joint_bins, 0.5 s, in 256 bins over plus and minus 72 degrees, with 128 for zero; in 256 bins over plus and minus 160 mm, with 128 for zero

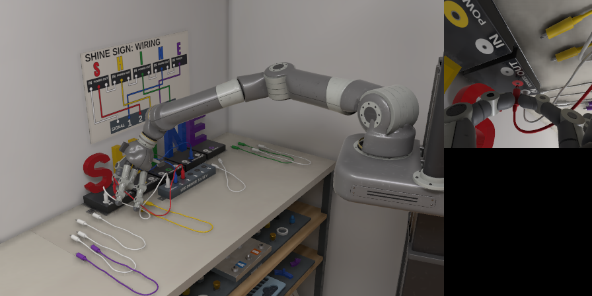R joints 38 89 73 71 114 -45 86, 858 52 63, 46 35 -82, -68 73 -7, 4, tips 0 -17 160, 30 126 155, 0 10 160, -30 123 159. Torso joints 875. Base. Camera 57 1248 804, 31 -86 -40, -94 -34 -1

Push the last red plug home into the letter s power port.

128 131 129 127 126 128 127 0 128 128 128 128 128 128 128 128 128 128 128 128 127 128 128 128
